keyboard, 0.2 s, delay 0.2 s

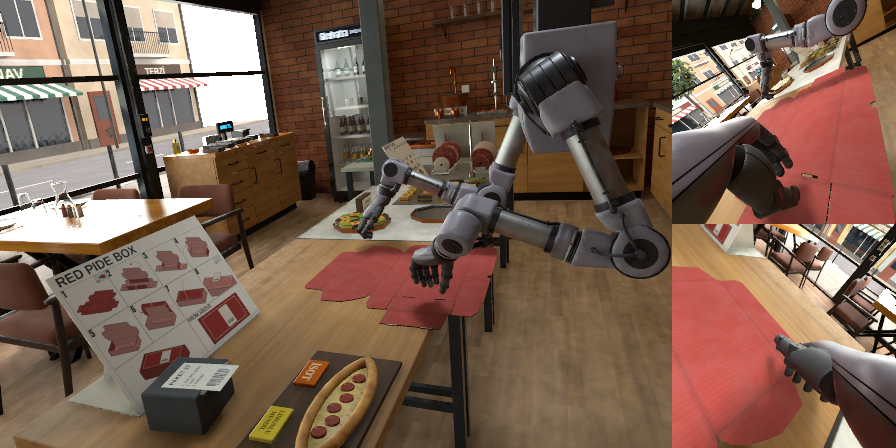R 96 488 1527, 20 97 -11, -98 21 2, 0, tips 64 96 79, 24 80 105, 5 84 111, -14 78 106, -33 69 91. L 192 482 1086, -2 98 21, 32 21 -93, 21, tips 15 -26 124, 22 -63 126, 5 -61 126, -12 -63 122, -32 -66 109. Base. Camera 1339, -3 27 96, 99 11 0

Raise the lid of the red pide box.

R> a45 f2 s4 k2 L> d31 f1 w7 i6 e7 j2 x18 thumb 0 -5 0 index 0 4 0 middle 0 4 0 ring 0 3 0 little 1 4 0
